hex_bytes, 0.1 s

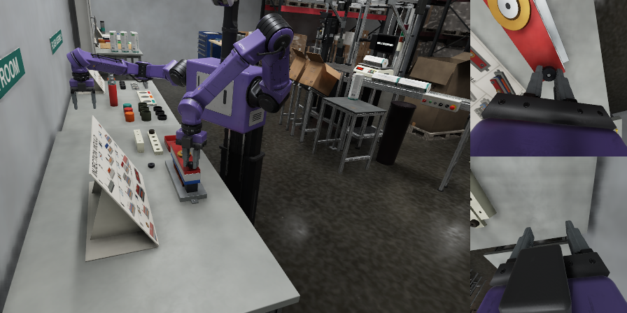R -655 457 1357, 0 100 0, -93 0 -37, 66. L -117 505 955, 0 100 0, 96 0 -28, 26. Base. Camera 635, 3 44 90, 100 -8 0

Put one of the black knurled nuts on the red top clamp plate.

8008008008008008004B07FB803802808801A7AFFF800800800
